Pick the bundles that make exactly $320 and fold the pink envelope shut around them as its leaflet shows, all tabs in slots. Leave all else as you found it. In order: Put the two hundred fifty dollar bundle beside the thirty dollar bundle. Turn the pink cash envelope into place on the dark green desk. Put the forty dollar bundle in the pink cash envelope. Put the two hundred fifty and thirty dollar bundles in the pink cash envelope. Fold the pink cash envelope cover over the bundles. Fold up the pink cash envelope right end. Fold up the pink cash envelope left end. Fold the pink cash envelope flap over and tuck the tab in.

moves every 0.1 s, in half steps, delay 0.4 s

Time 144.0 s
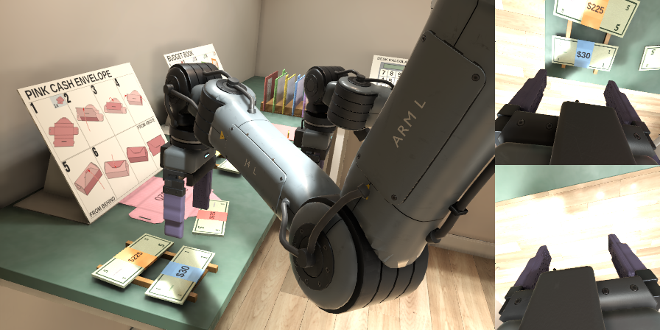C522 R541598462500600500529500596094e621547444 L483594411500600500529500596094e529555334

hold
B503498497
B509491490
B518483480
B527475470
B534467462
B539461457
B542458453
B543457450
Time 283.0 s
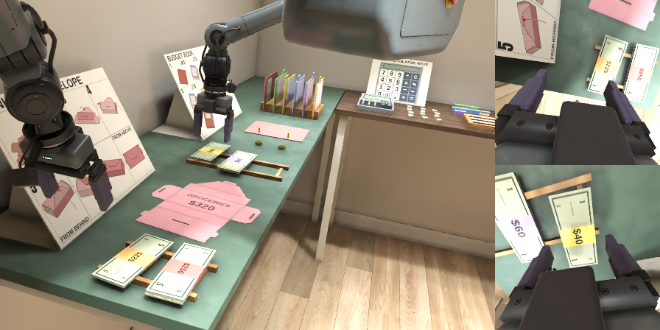C522 R481612570500600500406500533086e545505561 L437592418510591540597501474094e445488330

L506488487504500495500
L502490492504500497500
hold
hold
L480502506500500500460
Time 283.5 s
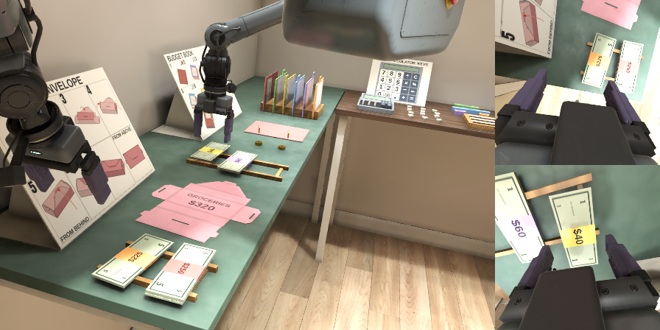C522 R482612570500600500406500533086e545506561 L438585411514587546596499473094e454483322

L455504512500498500460
L432504521500500500460
L419506526
L413506525500500500460
L413506525500498500460
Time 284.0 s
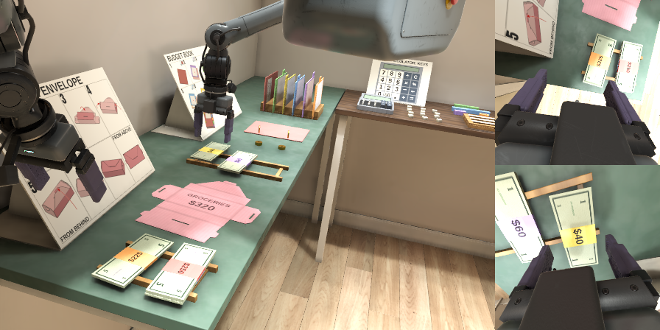C522 R482612570500600500406500533086e545506561 L435585411515587548596498474094e454482322

L421506526500498500460
L429506528500500500460
L439506531500500500460
L451506532499500502472e467508542
L471504528
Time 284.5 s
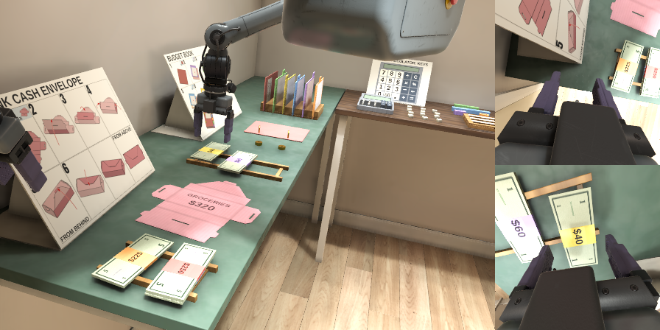C522 R481612570500600500406500533086e545506561 L413586418515587548597498474054e443488331

L487500527
L503504526
L507502528
L507500528
L507498528
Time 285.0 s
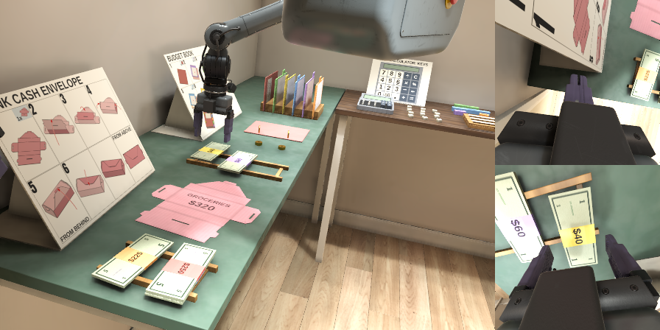C522 R481612570500600500406500533086e545506561 L400587426515587548596498474002e434492342

L508500530
L505500531
L506500529
L506500529
L506500529
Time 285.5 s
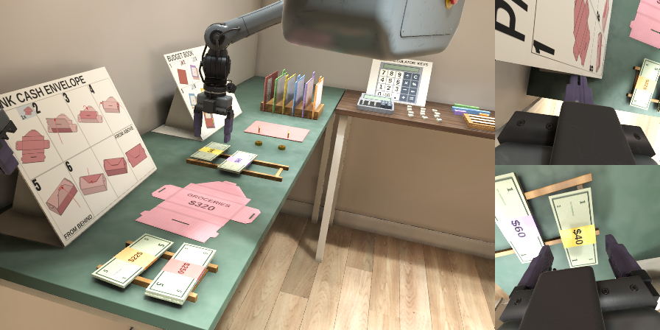C522 R481612570500600500406500533086e545506561 L401588434515587548597498474002e432493346

L506500529
L507500528
L505500522
L502500514
hold
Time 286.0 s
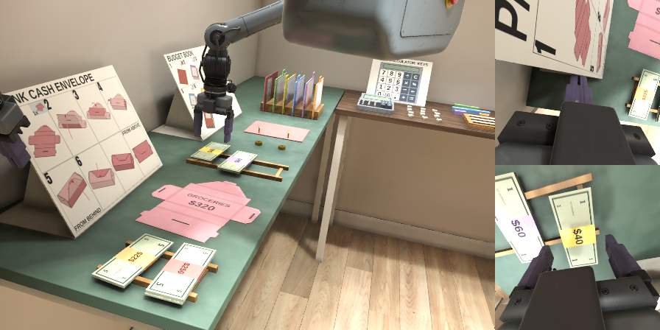C522 R482612570500600500406500533086e545506561 L403588442515587548597498474002e429495351

hold
hold
L503500512
L503500526
L502500532
L502498532
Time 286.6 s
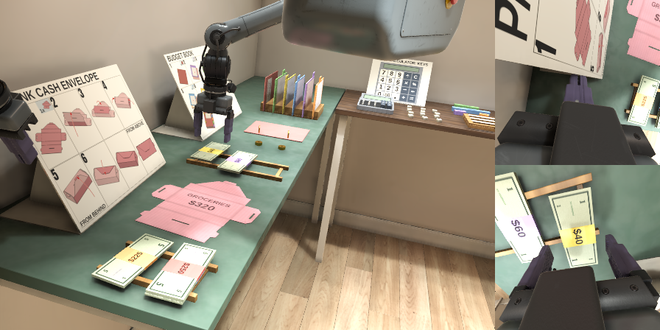C522 R481612570500600500406500533086e545506561 L404588446515587548597498474002e428496354

L503500530
L504500529
L501500516
L500500504
hold
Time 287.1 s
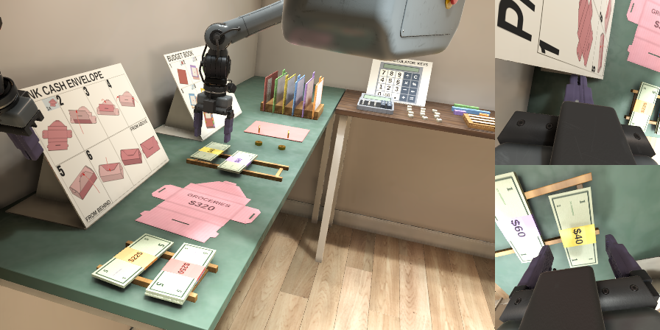C522 R482612570500600500406500533086e545506561 L404588452515587548597498474002e426497358

hold
hold
hold
hold
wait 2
L497500479
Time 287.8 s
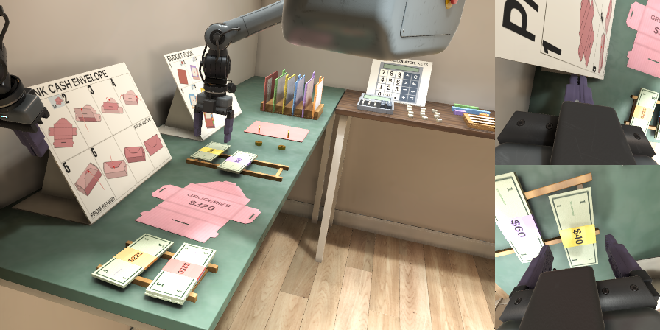C522 R482612570500600500406500533086e545506561 L405588456515587548597498474002e425498361

L498502457
L512504448
L530506450
L562512450
L589518447500500500540
L603526447496500500540
L606528451490500502540
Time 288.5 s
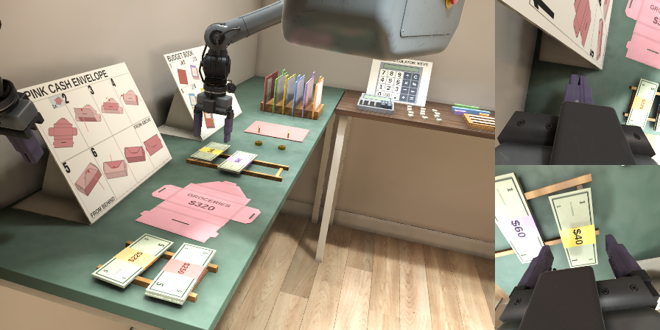C522 R481612570500600500406500533086e545506561 L406588447514587548597498474002e428496355

L607532458482500505540
L608538461476500508540e500504500
L607540462473502509540
L604536463472502509540
L608538461472500507534
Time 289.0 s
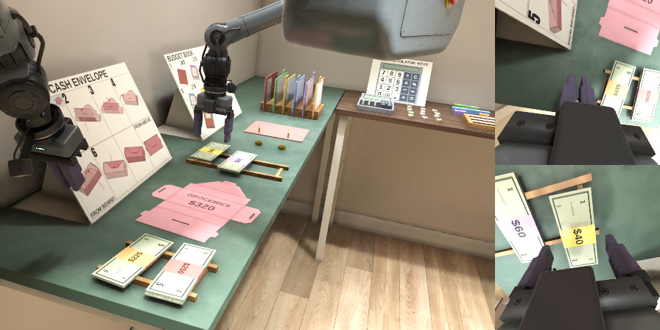C522 R481612570500600500406500533086e545506561 L432594433513590543597498474016e436494340

L607538462472500507500
L605536462472500507500
L594532465476500508500e477566589
L572524475481502507500
L545516484487502505500
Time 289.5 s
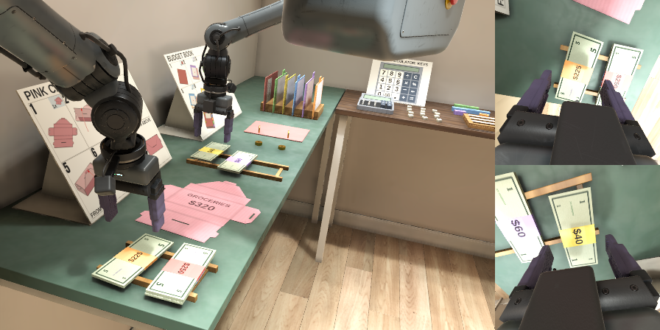C522 R481612570500600500406500533086e545506561 L462605422506598518597499474086e434500345

L522508491
hold
hold
hold
hold
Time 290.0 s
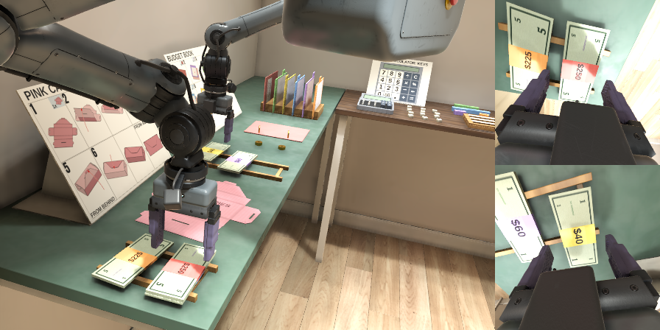C522 R482612570500600500406500533086e545506561 L482612415500600501596500473086e429516365

hold
R500502500 L500502500
Re495492496 Le503494499
Re492488494 L500502500e505486498
Re491486491 Le506482496
Re490488489 Le506480496
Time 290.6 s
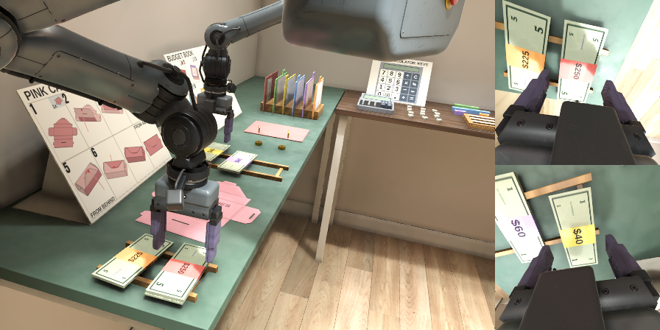C522 R482612570500600500406500533086e545506561 L482612415500600501596500474086e429517366

Re492488489 Le506478496
R500500500e492488489 L500498500e505480498
Re495490493 Le504484500
hold
hold
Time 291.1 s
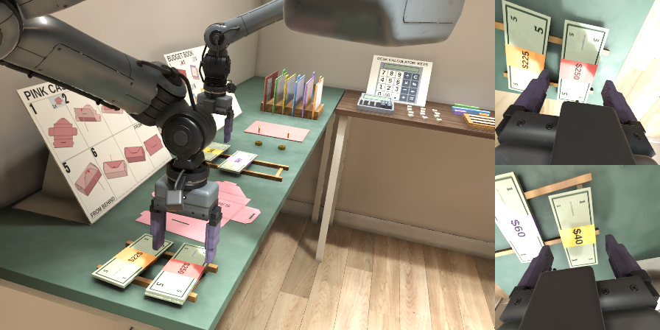C522 R482612570500600500406500533086e543503559 L482612415500600500596500474086e430513366

hold
hold
hold
hold
R499514502 L500514500
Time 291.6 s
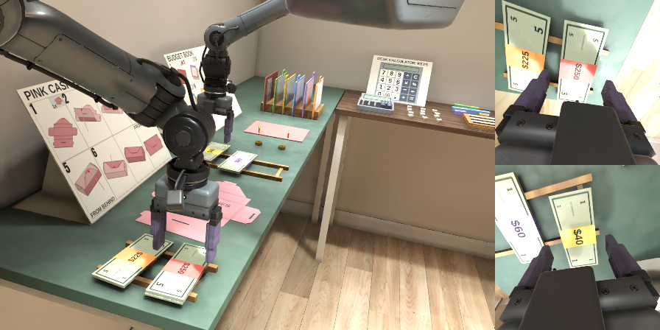C522 R482612570500600500406500533086e541501558 L482612415500600500596500473086e431510366

R496528503 L500530500
R498536499 L500538500
R500538500 L500538500
R499534502 L502532501
R500526500502502501460 L499524502500500500460
R498512499502500501460 L500514500500500500460
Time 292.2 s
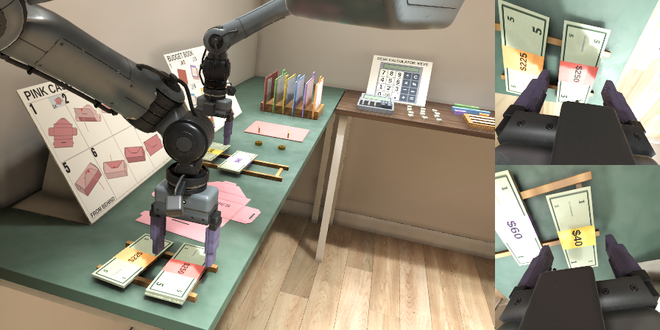C522 R481615571500600500406500533086e540503556 L482615415500600500596500474086e432512366

R500504500500500500460 L500504500500500500460
hold
R500500500500500500460
R500500500500500500460 L499500502500500500460
R502500501500500500490 L500500500500500500460
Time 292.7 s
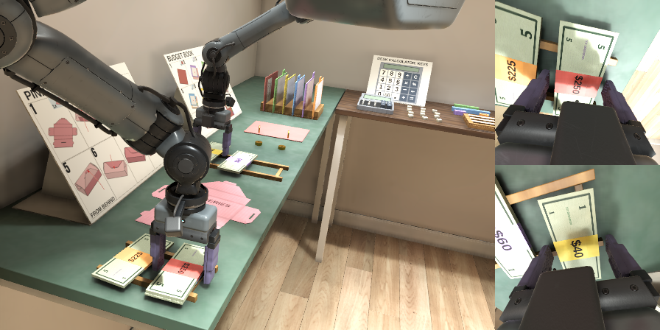C522 R481623571500600501406500533086e537508552 L482623415500600500596500473086e433515367

R502500501500500500490 L500500500500500500490
R500496500500500500490 L500496500500500500490
R500478500 L500478500500500500490
R501456498500502500500 L500458504500498500500
R509450486500516500500 L500452524500488500500
